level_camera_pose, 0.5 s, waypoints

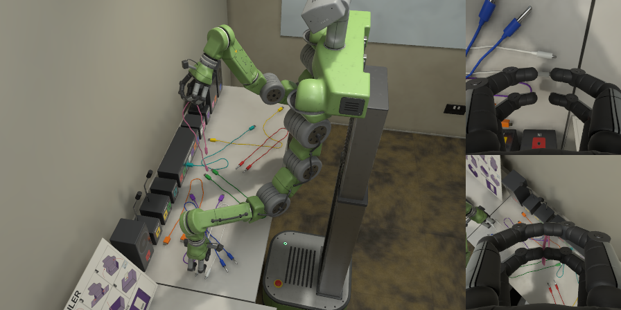R -202 880 1193, -53 78 -32, -50 1 87, 0, tips 18 -4 131, 18 5 131, -18 7 131, -18 -7 131. L -170 1325 803, 0 100 0, -23 0 -97, 14, tips 18 15 131, 18 -15 130, -18 -15 131, -18 15 131. Base. Camera 2249, -3 70 72, 100 4 0
R450720548447578468450501587000t500500500i500500500m500500500r500500500 L457831451500600500477500403014t500500500i500500500m500500500r500500500 B500500500

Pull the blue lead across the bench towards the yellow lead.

Rt500517486i500474478m500475480r500526480 L458831451501600500477501403015i500499500
